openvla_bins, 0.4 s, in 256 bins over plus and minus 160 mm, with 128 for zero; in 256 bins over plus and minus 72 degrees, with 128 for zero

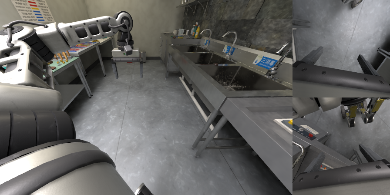R 323 179 -34, 0 79 62, -77 -40 51, 110. L -85 -109 483, 0 79 61, -100 3 -4, 110. Base. Head 40 38. Camera 418, 0 -79 -62

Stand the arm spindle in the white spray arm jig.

128 128 128 128 128 128 255 128 128 128 128 128 128 255 184 122 106 128 128
